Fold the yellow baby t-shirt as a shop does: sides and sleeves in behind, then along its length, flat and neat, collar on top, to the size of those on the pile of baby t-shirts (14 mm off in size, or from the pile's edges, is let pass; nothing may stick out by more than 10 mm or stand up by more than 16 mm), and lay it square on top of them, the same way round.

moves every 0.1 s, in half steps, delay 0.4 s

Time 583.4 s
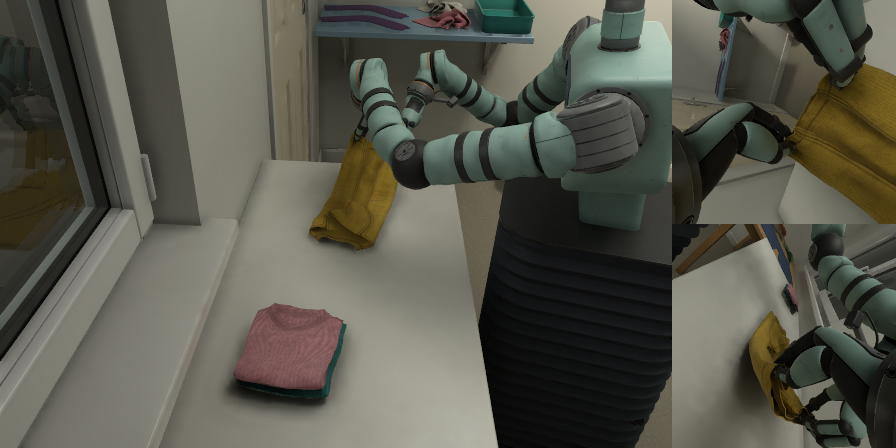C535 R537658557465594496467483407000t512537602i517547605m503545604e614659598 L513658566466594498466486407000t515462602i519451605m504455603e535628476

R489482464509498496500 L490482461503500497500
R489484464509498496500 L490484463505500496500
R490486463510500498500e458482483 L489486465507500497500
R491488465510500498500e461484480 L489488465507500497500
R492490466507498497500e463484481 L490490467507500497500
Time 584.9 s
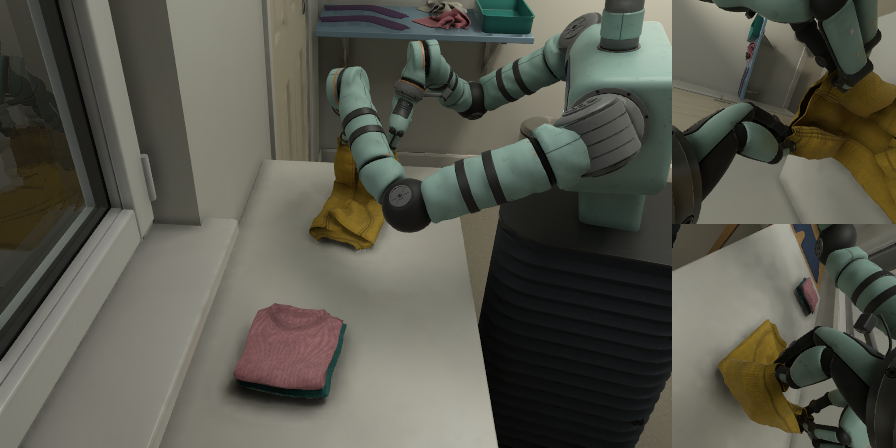C535 R528649532474595519468510406000t512537602i517547605m503545604e586644591 L504649541474596513466504406000t515462602i519451605m504455603e531633451

hold
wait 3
R501498493502500499500 L499498494502500499500
R498498486504500498500 L496498486504500498500
R496498480506500499500 L496498480506500498500
R495498478506500499500 L495498478506500498500
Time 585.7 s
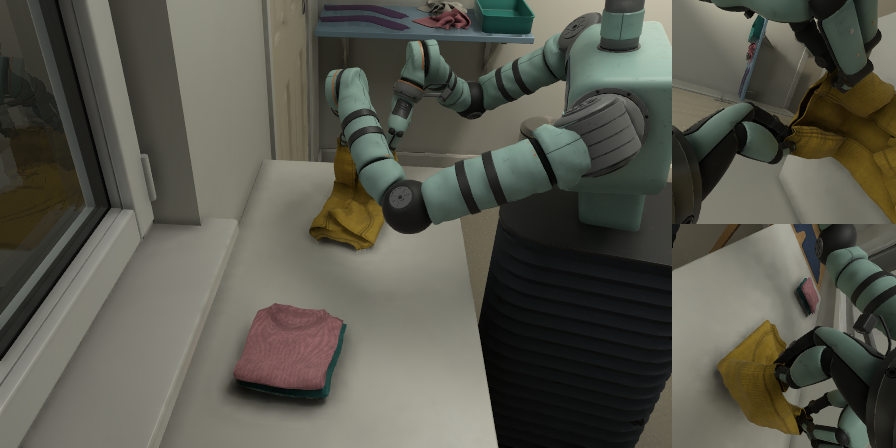C535 R528649532474595519468510406000t512537602i517547605m503545604e585644591 L504649541474596513466504406000t515462602i519451605m504455603e531633451

R494498476508500499500 L494498476506500498500
R494500476507500497500 L493500475507500497500
R494500472507500497500e479490472 L493500473507500495500
R494500470507500497500e479490468 L493502473507500495500
R493502468510500498500 L493504468509500496500
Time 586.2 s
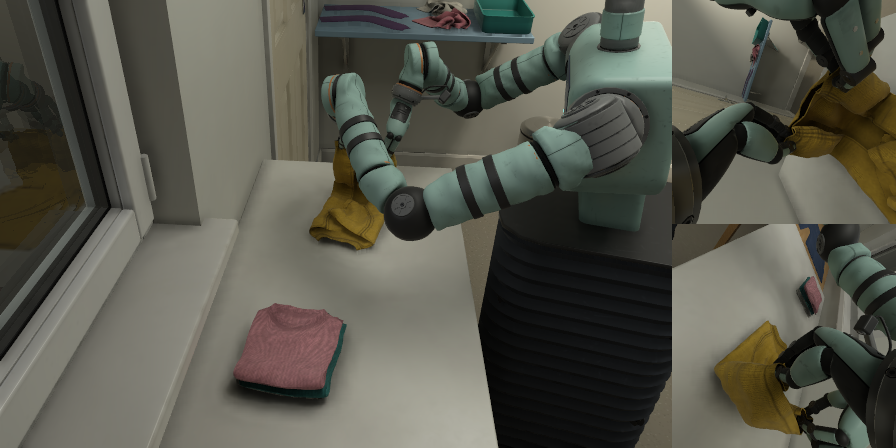C535 R527649528475594524469515406000t512537602i517547605m503545604e581641587 L503649537475595517466508406000t515462602i519451605m504455603e532635447

R491504469510500498500 L492504466511500495500
R492504466512500497500 L492504466510500493500
R492506466512500497500e473474473 L490506467510500493500
R492508466512500497500e471464478 L490508467511502495500
R491508465512500497500e473458477 L490510467511502495500
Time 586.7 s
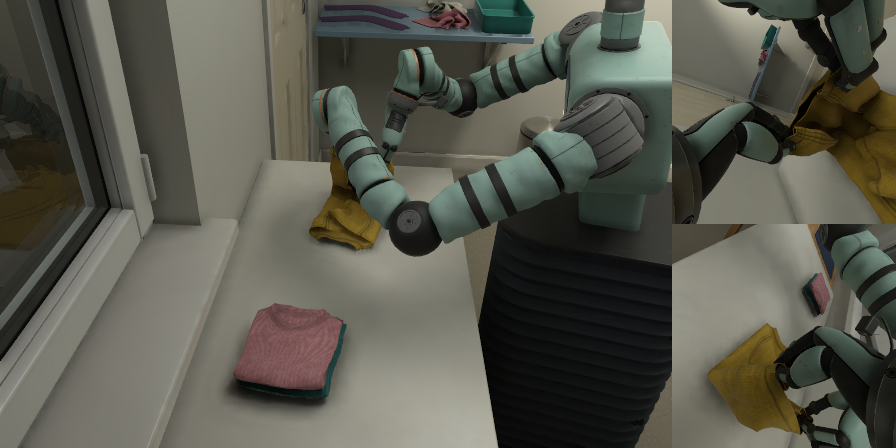C535 R525651520478592532469524408000t512538602i517547605m503545604e575638579 L500651529479595524467517407000t515462602i519451605m504455603e535638439

R490512467512500497500e475458472 L489512465512500493500
R490516467513500494500 L491516465512500493500
R492520466513500494500 L492520466512500493500
R493522468512500497500 L491524469512502493500
R492522471512500497500 L493524473510502493500
